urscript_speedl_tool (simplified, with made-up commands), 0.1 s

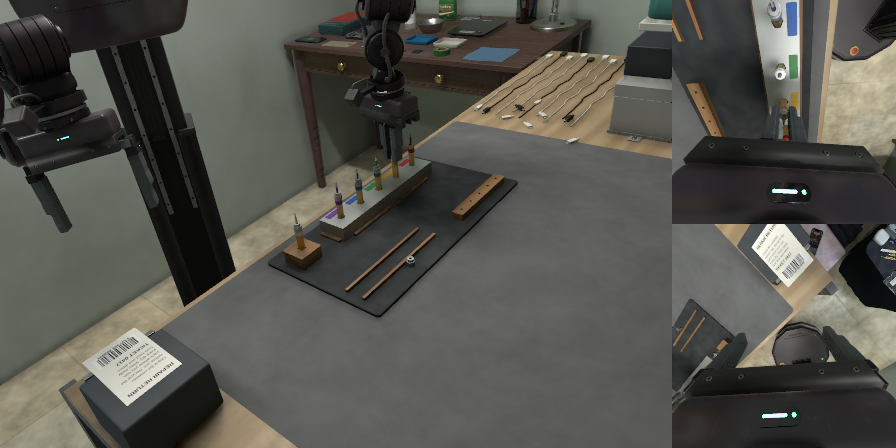R -347 319 594, 12 99 -13, -98 10 -15, 110. L 53 453 938, 1 100 0, -64 0 77, 11. Base. Camera 539, -7 54 84, 99 13 0

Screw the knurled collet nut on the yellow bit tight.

right: speedl(in_tool([0.000, 0.000, 0.000, 0.00, 0.00, 0.00]), a=5)
right: rq_move(0)
left: speedl(in_tool([-0.004, 0.003, 0.002, -0.02, 0.01, 0.84]), a=5)
left: rq_move(255)
set_base([0.000, 0.000, 0.00])
